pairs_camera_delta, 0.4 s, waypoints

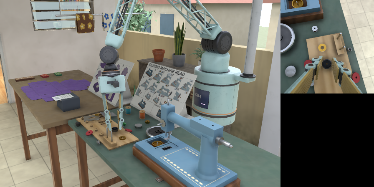R -125 153 1268, 7 99 9, -97 8 -24, 34. Base. Camera 610, -1 -95 -32

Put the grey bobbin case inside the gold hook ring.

position x=+41 y=-50 z=-54 rotation rx=+0.6 ry=-4.8 rz=-1.7 grip=-6
